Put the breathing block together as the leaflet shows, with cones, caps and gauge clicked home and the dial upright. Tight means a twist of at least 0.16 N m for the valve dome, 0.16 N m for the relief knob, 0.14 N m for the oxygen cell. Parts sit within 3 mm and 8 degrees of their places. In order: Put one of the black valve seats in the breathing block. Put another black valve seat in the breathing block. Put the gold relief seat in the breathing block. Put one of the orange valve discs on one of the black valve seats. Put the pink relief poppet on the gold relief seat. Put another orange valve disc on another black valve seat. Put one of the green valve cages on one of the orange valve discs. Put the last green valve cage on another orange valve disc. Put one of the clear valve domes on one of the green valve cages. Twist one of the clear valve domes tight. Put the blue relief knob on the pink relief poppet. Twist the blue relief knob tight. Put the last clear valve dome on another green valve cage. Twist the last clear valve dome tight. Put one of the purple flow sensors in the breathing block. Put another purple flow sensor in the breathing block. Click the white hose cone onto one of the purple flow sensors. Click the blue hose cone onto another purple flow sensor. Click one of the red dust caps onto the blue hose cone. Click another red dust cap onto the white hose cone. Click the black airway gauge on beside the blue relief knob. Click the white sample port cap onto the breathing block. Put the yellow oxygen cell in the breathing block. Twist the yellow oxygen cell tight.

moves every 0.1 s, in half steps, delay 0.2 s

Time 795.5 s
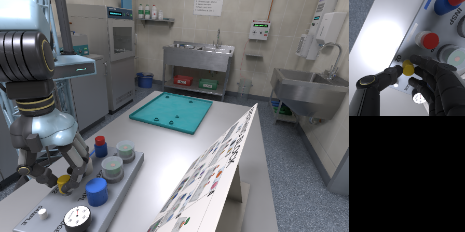C526 R444590338505600502597495525024t500479674i530514675m500526678r470515675e406449422

R505502504500596500500e549512538
R505502504499596502500
R506500502499596502500
R506500502499596502500
R506500500500594500500
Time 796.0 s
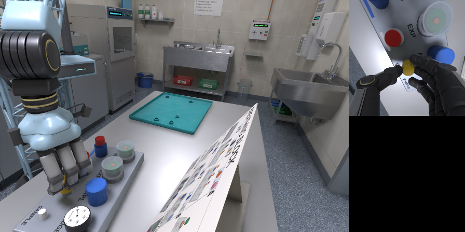C526 R443590339504600498581495442024t500479674i530514675m500526678r470515675e418452431

R506502500500592500500e550530532
R506502500500592500500
R507500499499592502500
R505502498500592500500t500513495i500499500m500484496r500499500
R505502498500590500500e541542521
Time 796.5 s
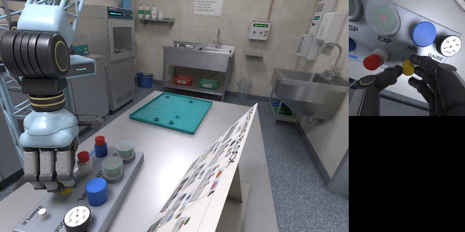C526 R444590340500600495502495400024t500479674i530514675m500526678r470515675e429458439

R506500496500590500500
R504502495499592502500
R504502495500592500500
R502502494500592500500e530544506
R500502494500592500500i500499500m500482495r500499500
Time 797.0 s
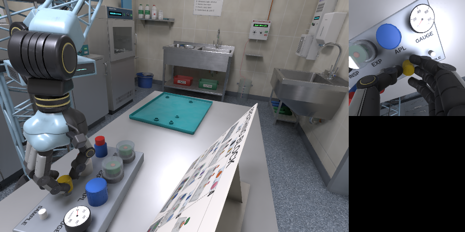C526 R445590339495600497428494431024t500479674i530513675m500526679r470514675e439468444

R500502494500592500500t500513496m500483495
R500500496500586500500t500506498m500492498e520538500
R500502496500576500500t500499500i500501500m500499500r500501500
R499502497500554500500m500501500
Rt500499500i500502500r500502500
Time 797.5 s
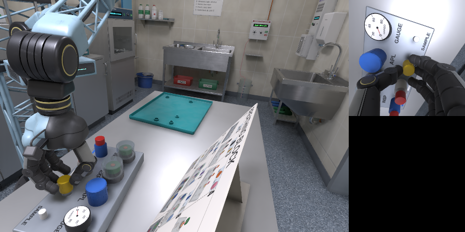C526 R445590339494600500400494498024t500479675i530513675m500527679r470514675e446478446

Rt500499500i500502500m500501500r500502500
R500500500500500500500t500499500i500503500r500503500
Rt500494500i500507501m500505500r500507501
Rt500491500i500511502m500504499r500510502
Rt500493501i500511502m500502499r500510502
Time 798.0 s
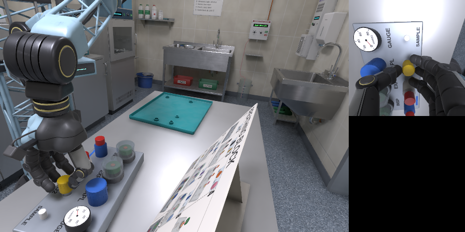C526 R445590338494600502404494529029t500477675i530515675m500529679r470516675e447480446

Rm500499499
R500494500500494500500i500504501m500497500r500504501
R500486500500486500500
R500480500500464500500m500498500
R499482502500440500500i500501500r500501500e488472504
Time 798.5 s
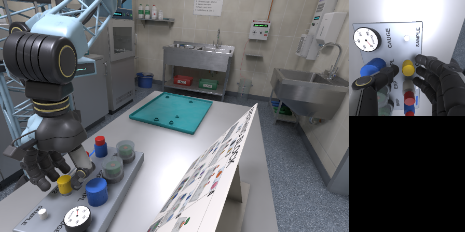C526 R445590338494600502404494527038t500469676i530527678m500531678r470527677e447480446

R499490502500420500500e484468502
R498496504500412500500e480464500
R498498504500410500500
R498498504500410500500
R498498504500408500500e473462491
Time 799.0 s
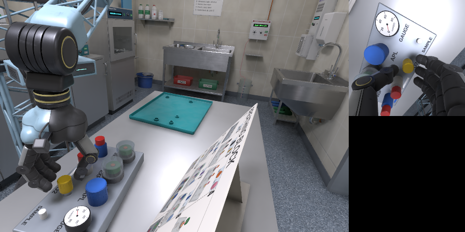C526 R445587339494600499404494473037t500469676i530529678m500529678r470529678e443473446

R497500503500408500500
R496500500500408500500
R496500500500410500500
R496498500500410500500e463466480
R497498501500408500500
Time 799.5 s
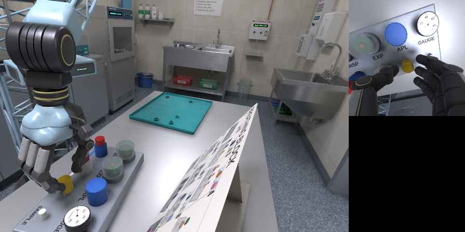C526 R445587339497600495455494411037t500469676i530529678m500529678r470529678e435462444

R497498501500408500500
R498500499502408501500
R496500498502406501500e456476471
R496500498501404498500
R496498498501406498500
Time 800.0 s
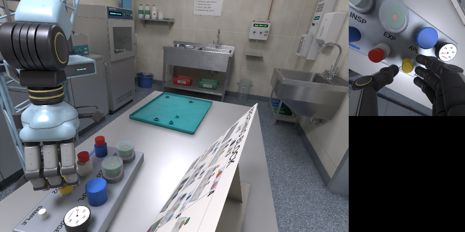C526 R444587339501600495535495406037t500469676i530529678m500529678r470529678e424453438

R497498497500406500500e458486470
R500500496500404500500
R499500497500402500500
R497498497500400500500e460492466
R500500496500400500500
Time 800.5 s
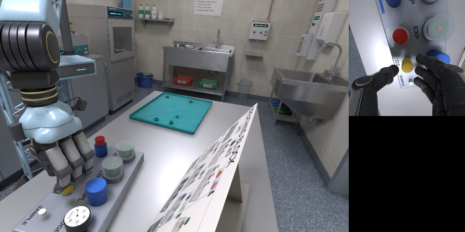C526 R444587339504600498594496466037t500469676i530529678m500529678r470529678e413449429

R503500497500400500500
R502500496503400499500e466502468
R499500497503400499500
R501508498500406500500
R503514499500418500500t500502500i500498500m500497500r500499500
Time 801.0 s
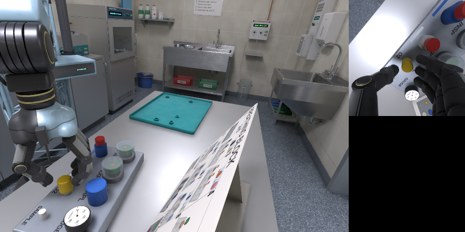C526 R444586338504600503585495552037t500469676i530529678m500529678r470529678e403448421

R503516499500442500500t500506500i500495500m500494500r500495500
R501518498500468500500t500509500i500491500m500491500r500492500
R500512500500486500500t500511500i500490500m500499500r500490500
Rt500502499i500500499m500497499r500501500
Rt500507496i500499498m500493497r500499498
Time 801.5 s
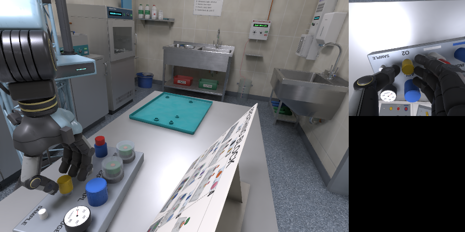C526 R445590338501600505538495592029t500474676i530524678m500526679r470525678e398450415

Rt500515492i500495497m500486495r500495497
R500500500500508500500t500521491i500491497m500484495r500490497
R497500501500532500500t500519492
R498498504500558500500t500520492i500494499m500481495r500494499e520496519
R498498504498582499500i500496499m500479494r500496499
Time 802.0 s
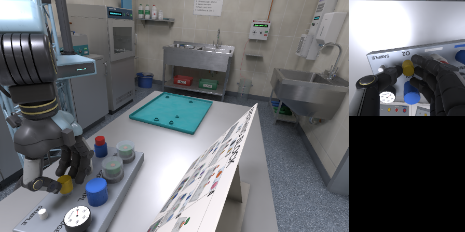C526 R444591337501600506538494592024t500480674i530516675m500526678r470517675e398451414

R500498506498596499500i500497499
R500498506500602500500t500520492i500497500m500478494r500498500
R502500505500604500500i500498500e544500536
R502500505499602502500
R504500506499600502500t500520491i500499499m500476493r500498499
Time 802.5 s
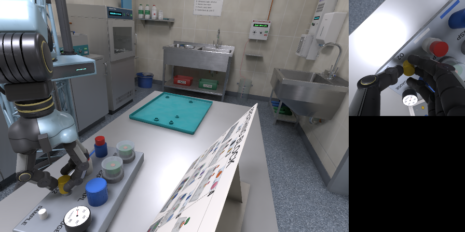C526 R444591338504600503585494553023t500481674i530510674m500527679r470511674e404449419

R505500504500600500500
R505500504500600500500e549512538
R507500503499598502500
R507500503499598502500
R508500501500596500500
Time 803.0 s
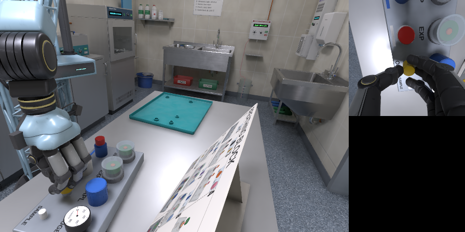C526 R443591339505600499591495458023t500481675i530508673m500527679r470508673e414451428

R508500501500596500500e551528534
R507500499499594502500e553534533
R507500499499594502500
R508500497500594500500
R506500496500592500500e545540523
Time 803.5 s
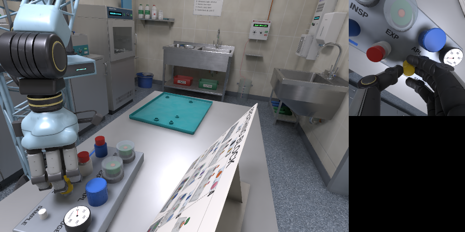C526 R444591340501600495528495404023t500481675i530508673m500527679r470508673e426456437

R506500496500590500500
R506500496500590500500
R504500495500592500500e538544514
R503500493500592500500
R502500494500592500500
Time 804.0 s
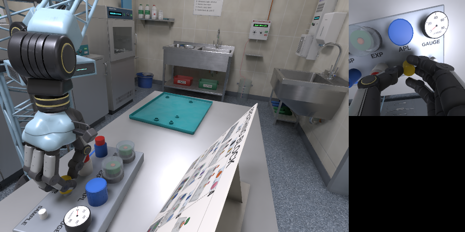C526 R445591340497600496450495414023t500481675i530508673m500527679r470508673e437465443

R500500494500592500500e526542504
R500500494500592500500
R500500494500590500500
R498500495500590500500e518538499
R498500495500590500500
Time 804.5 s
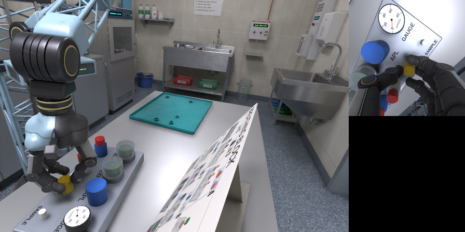C526 R446591339494600499403494478023t500481675i530508673m500527679r470508673e444476446

R497500497500578500500
R496500498501562498500e508520497
R496500498499552497500
R496500498498548499500
R496500500500534500500
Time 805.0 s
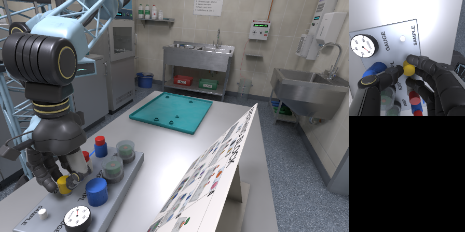C526 R446591338494600503412493547023t500481675i530508673m500527679r470508673e448483445

R496500498500516500500i500499501m500475492
hold
hold
R500500500500500500500
hold
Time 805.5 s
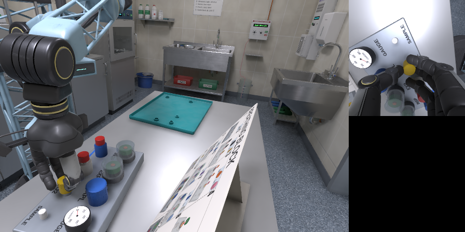C526 R446591338495600504425494566023t500481674i530508674m500528679r470508673e449485445

Rt500520492m500474491r500499500
hold
R500500500500500500500
hold
hold
hold
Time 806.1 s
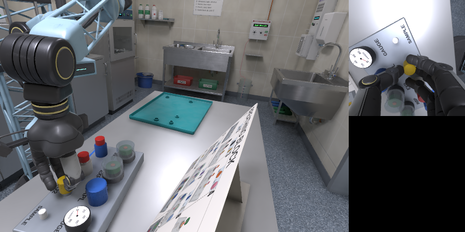C526 R446591338495600504424493565023t500482675i530507674m500528680r470508673e449485445

hold
R496500500t500510496m500484496
R494500500498500499500t500501500m500498500
R494500500t500499500i500501500m500501500r500501500
R494500500
R496498498t500500499i500502500m500501499r500502500
R496494498i500502500m500501500r500502500
R498484499500504500500t500497499i500505500m500504500r500505500
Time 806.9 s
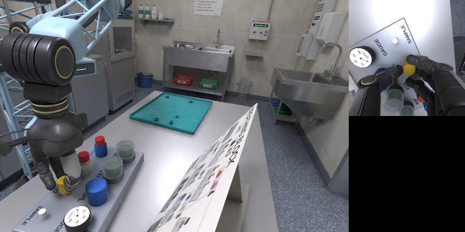C526 R446591338495600503424494565027t500479676i530507674m500529680r470508673e449485446

R497470501500506500500t500499500i500506502m500501500r500506502
R501444503t500495499i500511502m500503499r500510502
R503422508500498500500t500492501i500515503m500504499r500514504e490462518
R511406526499486497500t500489501i500517503m500507499r500516503e491446537
R520404552499474497500t500488501i500516502m500509499r500516502
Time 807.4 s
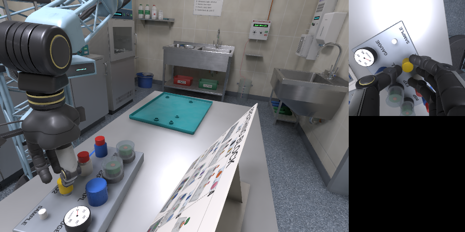C526 R445586338495600504426494567031t500477675i530513675m500532680r470514674e447481447

R531412580497462497500t500487500i500514501m500510499r500515501
R539428599499450497500t500487500i500513500m500511500r500514501
R544454612500444496500t500487500i500513500m500511500r500513500e485430604
R545480614500442496500t500488500i500512500m500511500r500512500
R545496616501442498500t500491500i500509500
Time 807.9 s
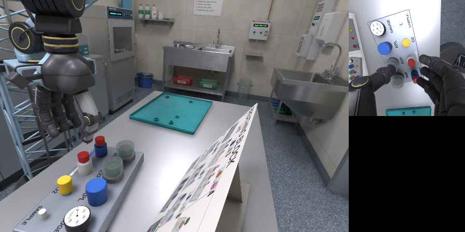C526 R451562353497600501411497545061t500460676i530538678m500544678r470538678e444463464

R544498614500442500500m500503500r500505500
R540500601501448503500e479464576
R535500586502456501500m500498500e483474562
R524500558502472501500m500497500
R511500531500486500500m500497500
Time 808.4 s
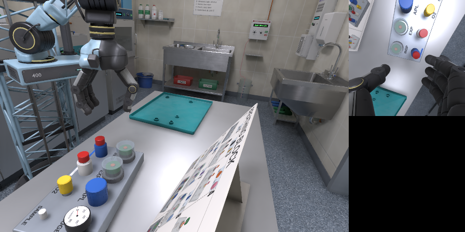C526 R462559382499600499400499495083t500448676i530550678m500554678r470550678e438449488

R502500510500494500500
hold
Rm500499500
hold
hold
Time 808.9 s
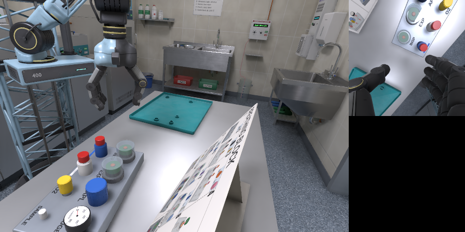C526 R466559390499600499402499481080t500448676i530550678m500551678r470550678e436447494

hold
hold
R500500500
hold
hold
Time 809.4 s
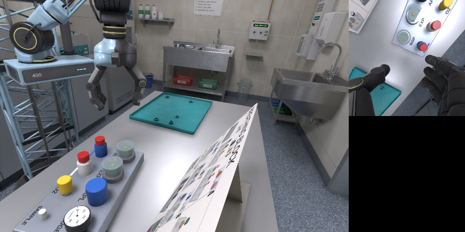C526 R466559390499600500402499481080t500448676i530550678m500551678r470550678e436447494

hold
hold
hold
hold
hold
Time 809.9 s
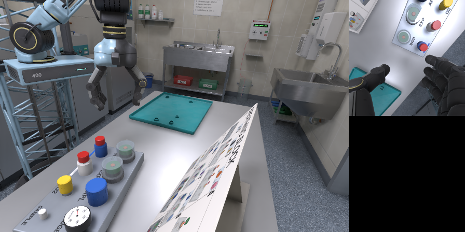C526 R466559390499600500402499481080t500448676i530550678m500551678r470550678e436447494

done
